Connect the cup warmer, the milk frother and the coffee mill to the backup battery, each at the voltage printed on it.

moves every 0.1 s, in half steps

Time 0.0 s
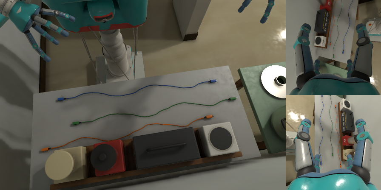C570 R436614339571566475458511410126t500427623i572500623m500572623r428500623e347628345 L577608364449568447424492564126t500573623i573500623m500427623r427500623e600628436

R499498502 L499498502t500499500i498500500m500502500r502500500
Lt500496500i495500501m500505501r505500501
Lt500479505i481500505m500519505r519500505
Lt500478505i481500504m500519504r519500504
Lt500480503i481500503m500519503r519500503
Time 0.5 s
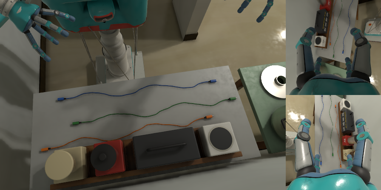C570 R436614340571566475458511410126t500427623i572500623m500572623r428500623e347628345 L577608364449568447424492564110t500561626i562500626m500438626r438500626e600628436

Lt500487500i480500501m500520501r520500501
Lt500491499i481500500m500519500r519500500
Lt500491499i481500499m500519499r519500499
Lt500490497i483500497m500519497r517500497
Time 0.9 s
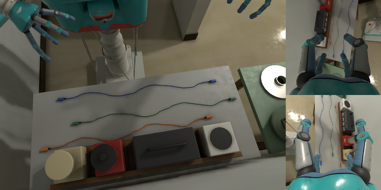C570 R436614340571566475458511410126t500427623i572500623m500572623r428500623e347628345 L577609364449568447424492564065t500542627i537500627m500463627r463500627e600628436

Lt500490496i487500497m500518496r513500497
Li490500497m500518495r510500497
Lm500517493
Lm500517492
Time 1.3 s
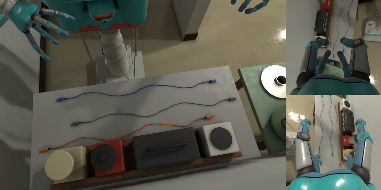C570 R436614340571566475458511410126t500427623i572500623m500572623r428500623e347628345 L577609364449568447424492564034t500532623i523500624m500485622r477500624e600628436

Li499500499m500516491r501500499
Lm500515490
Lm500514489
L499494502m500513488
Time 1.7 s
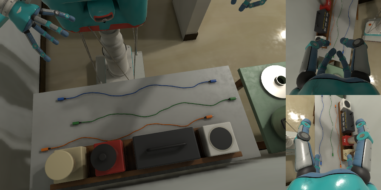C570 R436614340571566475458511410126t500427623i572500623m500572623r428500623e347628345 L577608364449568447424492564015t500531623i522500623m500503611r478500623e600628436

Lm500512487
Lm500511487
Lm500508488
Lm500505490
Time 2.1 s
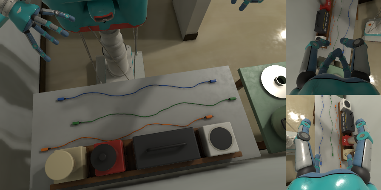C570 R436614340571566475458511410126t500427623i572500623m500572623r428500623e347628345 L577608364449568447424492564002t500531623i522500623m500516596r478500623e600628436

Rt500504499i499500499m500499499r501500499 Lm500502492
Rt500510503i488500503m500488503r512500503 Lm500501493
Rt500522505i481500505m500481505r519500505 Lm500500494
Rt500523504i481500504m500481504r519500504 Lm500500494
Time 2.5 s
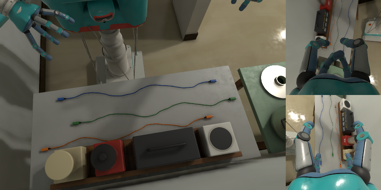C570 R436614340571566475458511410112t500438626i563500626m500563626r437500626e347628345 L577608364449568447424492564000t500531623i522500623m500518587r478500623e600628436

Ri481500503m500481503r519500503 Lm500499494
Rt500511500i480500501m500480501r520500501 Lm500499494
Rt500509499i481500500m500481500r519500500
Rt500508498i481500498m500481498r519500498
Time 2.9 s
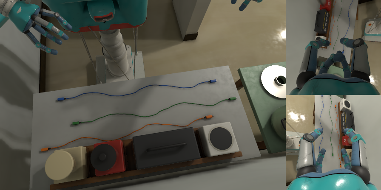C570 R436614340571566475458511410073t500456628i543500628m500543628r457500628e347628345 L577608364449568447424492564001t500531623i522500623m500517580r478500623e600628436

Rt500510496i485500497m500481496r515500497
Rt500508496i489500497m500482495r511500497
Ri492500496m500482494r508500496
Rt500502499m500483493
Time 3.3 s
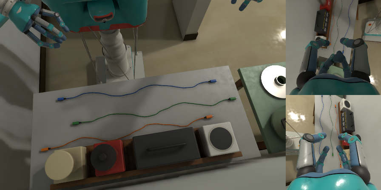C570 R436614340571566475458511410040t500468624i526500625m500521624r474500625e347628345 L577608364449568447424492564001t500531623i522500623m500517579r478500623e600628436

Rm500484492
Ri499500500m500484491r501500500
Rm500485489
R499496502m500486489
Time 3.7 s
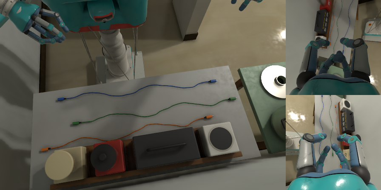C570 R436614340571566475458511410020t500469623i522500623m500502615r478500623e347628345 L577608364449568447424492564001t500531623i522500623m500517579r478500623e600628436

R499494502m500487488
Rm500488487
Rm500490487
Rm500494490
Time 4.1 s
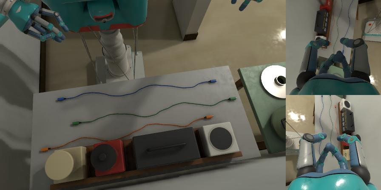C570 R436613340571566475458511410003t500469623i522500623m500485599r478500623e347628345 L577608364449568447424492564001t500531623i522500623m500517579r478500623e600628436

Rm500497492
Rm500499493 B501500505
Rm500499494 B503500515
Rm500500494 B504500524
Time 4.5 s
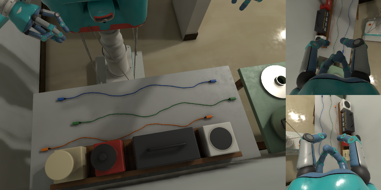C570 R437613339571566475458511410000t500469623i522500623m500482590r478500623e348628343 L577608364449568447423492563001t500531623i522500623m500517579r478500623e600628437

Rm500500494 L501498504 B504501521
Rm500500494
R499498502m500501494
Rm500501495
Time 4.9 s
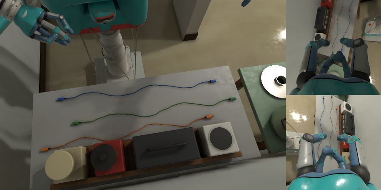C570 R441613337572566478462511408000t500469623i522500623m500482582r478500623e351628339 L580608369451568445420492560001t500531623i522500623m500517579r478500623e599628442

hold
hold
hold
hold
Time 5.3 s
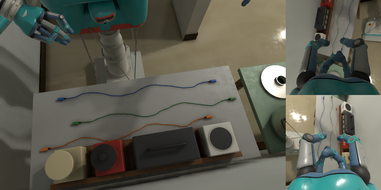C570 R441613337572566478462511408001t500469623i522500623m500483579r478500623e352628339 L580608369451568445420492560001t500531623i522500623m500517579r478500623e599628442

Lt500493500 B500500500
Lt500490504
Lt500480497
Lt500472486
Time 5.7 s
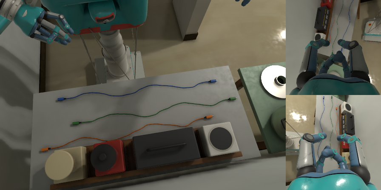C570 R441613337572566478462511408001t500469623i522500623m500483579r478500623e352628339 L580608369451568445420492560000t500521625i522500623m500517579r478500623e599628442

Lt500469478
Lt500475479
Lt500482482
Lt500484483
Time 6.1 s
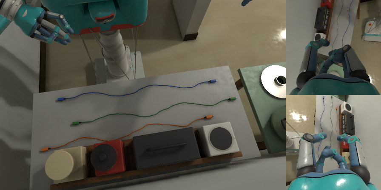C570 R441613337572566478462511408001t500469623i522500623m500483579r478500623e352628339 L580608369451568445420492560000t500493607i522500623m500516578r478500623e599628442

Lt500485483
Lt500485482
hold
Lt500486482
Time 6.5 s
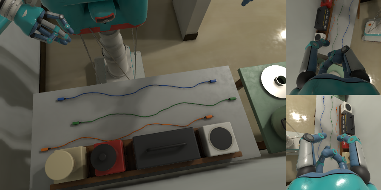C570 R441613337572566478462511408001t500469623i522500623m500483579r478500623e352628339 L580608369451568445420492560000t500490605i522500623m500515578r478500623e599628442

Rt500509500 Lt500486482
Rt500512503 Lt500487481
Rt500521495 Lt500488480
Rt500528485
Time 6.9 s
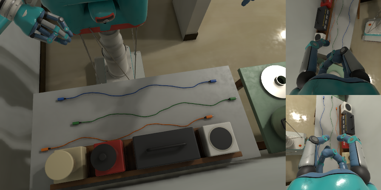C570 R441613337572566478462511408000t500481624i522500623m500483579r478500623e352628339 L580608369451568445420492560000t500487601i522500623m500514579r478500623e599628442

Rt500529479
Rt500523480
Rt500518483
Rt500515484
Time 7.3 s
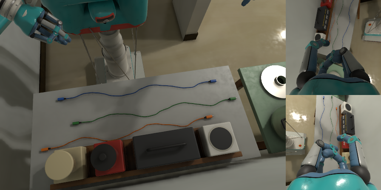C570 R441613337572566478462511408000t500507606i522500623m500484578r478500623e352628339 L580608369451568445420492560000t500486600i522500623m500515579r478500623e599628442

Rt500515483
Rt500515482 Lt500491485
hold
Rt500514482
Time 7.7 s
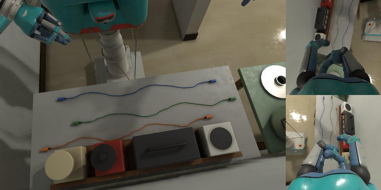C570 R441613337572566478462511408000t500510605i522500623m500485578r478500623e352628339 L580608369451568445420492560000t500486600i522500623m500515578r478500623e599628442

Rt500513482
Rt500513481
Rt500512481 Le501512488
Le503520476
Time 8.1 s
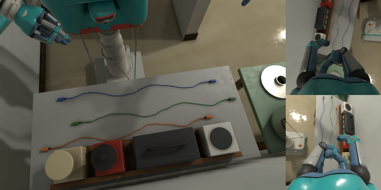C570 R441613337572566478462511408000t500514601i522500623m500486579r478500623e352628338 L580608369451568445420492560000t500486599i522500623m500515578r478500623e599629441

L501498502e503520476
Le501518473
Le501520467
R498500499499498502500 L501502498503496503500
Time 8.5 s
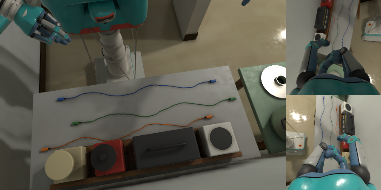C570 R441613337572566478462511408000t500514600i522500623m500486579r478500623e352628338 L580608369451568445421492560000t500486599i522500623m500515578r478500623e600633434

R496506499496492507500 L499512489511490507500
R494512498492486512500 L497522482520482512500
R493518496489480518500 L494530476526476518500
R491522495488476520500 L492536469530472521500
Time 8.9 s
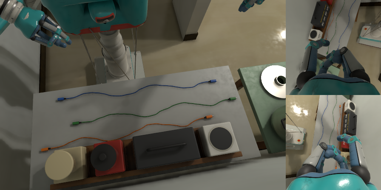C570 R439617337568571482471503404000t500514600i522500623m500486579r478500623e352628338 L579613365452571448415477548000t500486600i522500623m500515578r478500623e600633435

R491522495490474522500 L490540468532470519500
R491524495490474522500 L488540470532468519500
R491524495488474522500 L487540472533466517500
R491524495488474520500 L485538471533468515500
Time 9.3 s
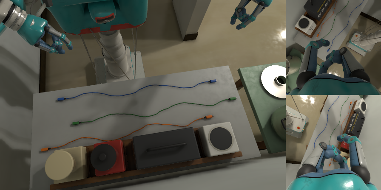C570 R438622336560579488488493401000t500514601i522500623m500485578r478500623e353628338 L577622359452575455412458522000t500486599i522500623m500515578r478500623e599629436

R491522495490474520500 L483538472531468515500
R491522495490474520500e498486501 L483538472531466515500
R493522496490474520500e495480503 L483538472532466513500
R491522495490472520500e498484501 L480536474530466510500
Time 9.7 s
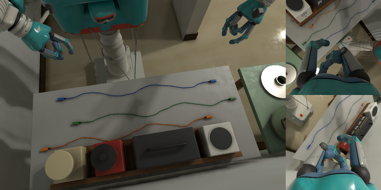C570 R435628334548587493513485402000t500514600i522500623m500486578r478500623e353626338 L573632352454581464417446484000t500486600i522500623m500515578r478500623e599621435

R491524495492472521500e498482501 L480538476531464509500
R491522493492474521500e495476503 L479538478531464507500
R491522495492472521500e497472503 L477538477531462507500
R491522495493472519500e497474503 L477540479530462504500e503512476
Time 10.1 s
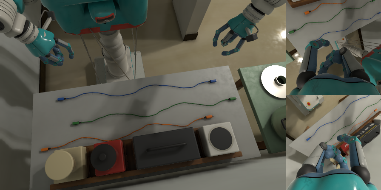C570 R433634333535594497536483408000t500514600i522500623m500485578r478500623e353621338 L568641346458587473429451450000t500486598i522500623m500515578r478500623e598618429

R491524495493474519500e499476504 L474540480531460502500e500524454
R491524495495474519500e506482500 L474538480531460500500e499526452
R493524494495472519500e509486498 L474540480530460498500
R493524496495472519500e509486498 L475538485528458495500
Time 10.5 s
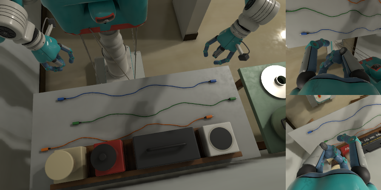C570 R431640331521598498557486419000t500515599i522500623m500486578r478500623e354617338 L562650342465592483448466422000t500486599i522500623m500515578r478500623e598622419

R490524497496474522500e511480499 L473538486526456495500
R491524495496474522500e510474501 L475538487525454492500
R493524496497472520500e512472501 L476536489526452489500
R491524495499472520500e515476500 L475536491525452486500
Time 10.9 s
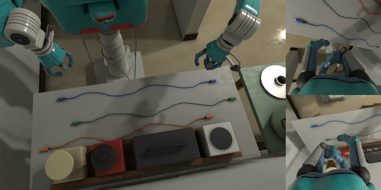C570 R428646330506600499574495433000t500515600i522500623m500486578r478500623e356612339 L557659339476597492477486404000t500486600i522500623m500515578r478500623e596626409

R491524495499474520500e517480498 L477536492521450485500
R493524496499474520500e517480498 L481534495517450482500
R493524496500474521500e519478499 L484534498516448480500
R491524495500474521500e519480499 L488532499513446477500
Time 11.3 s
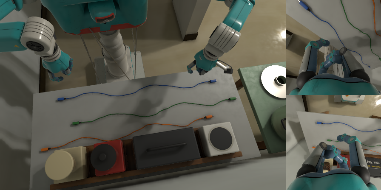C570 R426652329490600498586508449000t500514600i522500623m500485578r478500623e360607338 L552668338492600500514501401000t500486599i522500623m500515578r478500623e593629400

R491526495500476521500e524488496 L492530500509446474500
R491526495500476521500e524492494 L496528501506444472500e488492470
R491526495502476521500e526490497 L501526502502442469500e484484475
R490526497504476522500e528484497 L507522504498444468500e490480476
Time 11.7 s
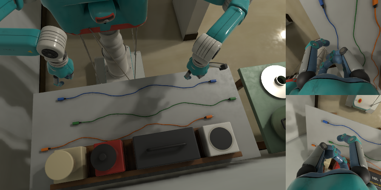C570 R423658327475597497591523466000t500515599i522500623m500486578r478500623e365605337 L552674338512599506554498416000t500486600i522500623m500515578r478500623e589628394

R490526497504476522500e532482498 L511518505494444467500e487478480
R491526495504478522500e534482499 L517514507489444466500e488476482
R491528495504478522500e538486498 L521510508484448467500e489474487
R491528495506478522500e538494496 L526506509482450466500e488472490
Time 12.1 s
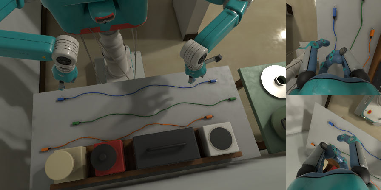C570 R421665326460591495591539484000t500515600i522500623m500485578r478500623e372601337 L556678339534594508580475445000t500486598i522500623m500515578r478500623e587622390

R491526495506480522500e536502496 L531502509480452467500e494474490
R491528495506480522500e538500496 L533498509477454469500e491474493
R491528495508480523500e542494499 L535494510476456468500e493470496
R491526495508482523500e544492500 L535490510475460470500e492474500
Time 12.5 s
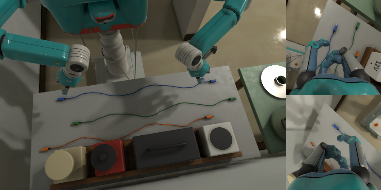C570 R419671325447584493585553498000t500515599i522500623m500485578r478500623e381600337 L563679340551586508584452477000t500485599i522500623m500515578r478500623e585616388

R490524497507486521500e539498500 L531488509476468475500e498486501
R492518498504490516500 L525490509481476480500
R496512499504492509500 L519492507487482486500
R498506499503496505500 L511492505492490492500
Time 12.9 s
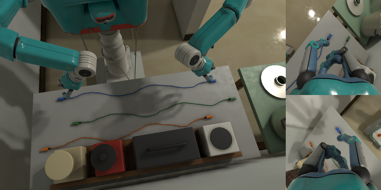C570 R417676323436576491576565510000t500515600i522500623m500485578r478500623e387601336 L570677342564576508576435506000t500486599i522500623m500515577r478500623e585614389

hold
R499498502499500502500
hold
hold
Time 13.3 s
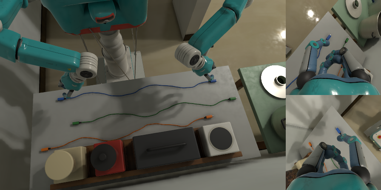C570 R416676323435575491575566511000t500514600i522500623m500485578r478500623e388602336 L571676342565575507575434508000t500486599i522500623m500515577r478500623e585614389

hold
hold
hold
R497512503 L501514502
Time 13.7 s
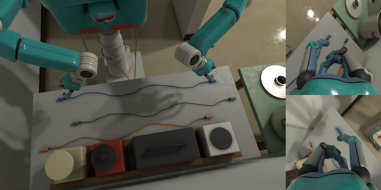C570 R416676323435575491575566511000t500515599i522500623m500485578r478500623e388602336 L571676342565575507575434508000t500486599i522500623m500515577r478500623e585614389

R492528506 L503532505
R490546508 L505548505
R487556509 L506558508
R487560509501502498500 L506564508500502500500
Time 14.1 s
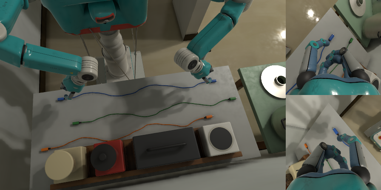C570 R414686325435575491575566511000t500515600i522500623m500485578r478500623e388607334 L572686343565576507575435508000t500486598i522500623m500515577r478500623e585619388

R487558509 L506562508
R490542508 L504544507
R495524505e509510498 L503524505
Re508500500 L501508502
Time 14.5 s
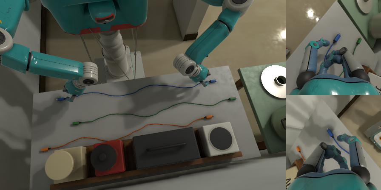C570 R412696326435576492575565510000t500515599i522500623m500485578r478500623e388613333 L573697344565576507575435507000t500485599i522500623m500515577r478500623e585625387

R499500502
hold
hold
hold
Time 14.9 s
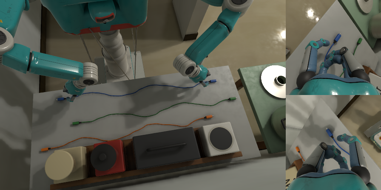C570 R412696326435576492575565510000t500515600i522500623m500485578r478500623e388613333 L573698344565576507575435507000t500486599i522500623m500515577r478500623e585625387

hold
hold
R490500499 L512500501498502499500
R477506494498502501500 L524504503
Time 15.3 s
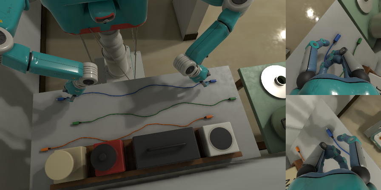C570 R411697326435576492575565510000t500514600i522500623m500485577r478500623e387613333 L574698343565576506575435507000t500485598i522500623m500515577r478500623e586625387

R465512490 L535508501
R461518489 L539514500
R465526492500502500500 L533524501
R472534496 L526530503
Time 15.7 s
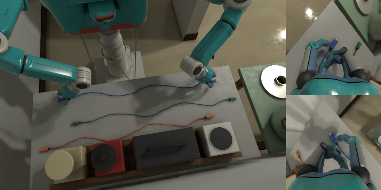C570 R404701324435575492575566509000t500515599i522500623m500485578r478500623e382615333 L581702343565576506575435507000t500486599i522500623m500515577r478500623e588626391

R484528498 L516526502
R492516500 L508516502
R496506501
L502502501
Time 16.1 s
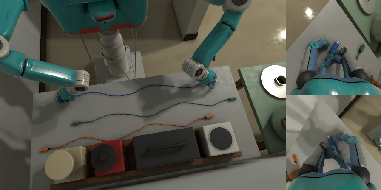C570 R401706323435575492575566508000t500515600i521500623m500485577r478500623e381618332 L583706343565576506575435507000t500485598i521500623m500515577r478500623e588628391

Ri501500501 Li501500501r501500500
Ri502500501 Li501500502
Rr500500499
Ri503500501
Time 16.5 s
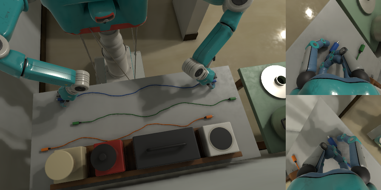C570 R401706323435575492575566508000t500515599i521500623m500485577r479500623e381618332 L583706343565576506575435507000t500485599i521500623m500515577r479500623e588628391

Ri504500501 Li501500502
Li502500502
Ri505500503r500500501
Li503500501
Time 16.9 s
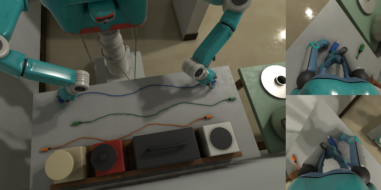C570 R401706323435575492575566508000t500515600i521500623m500485577r478500623e381618332 L583705343565576506575435507000t500486599i521500624m500515577r479500623e588628391

hold
R500498500 L501500502i503500500
R498496499i506500503 L501496502i503500500
R498496501i506500502 Li503500500
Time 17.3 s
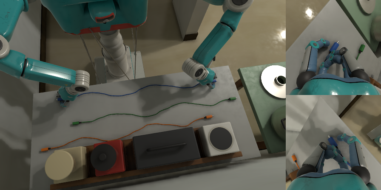C570 R402705323435575492575566509000t500515600i522500624m500485577r479500623e381618332 L583705343565576506575435507000t500485598i522500623m500515577r479500623e588628391

Ri504500501
Ri502500499 Li499500500
Ri500500498
Ri499500497 Lt500495497i491500500r508500500
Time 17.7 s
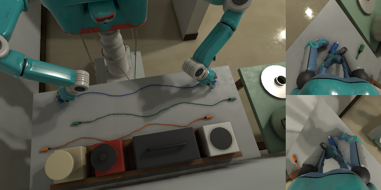C570 R401705323435575492575566508000t500515599i524500624m500485577r479500623e381618332 L583705343565576506575435507000t500485599i523500623m500515577r479500623e588628391

Ri497500498 Lt500491486i491500500r509500500
Ri498500500 Li490500499r510500499
Li489500498r512500497
Li488500497r512500496
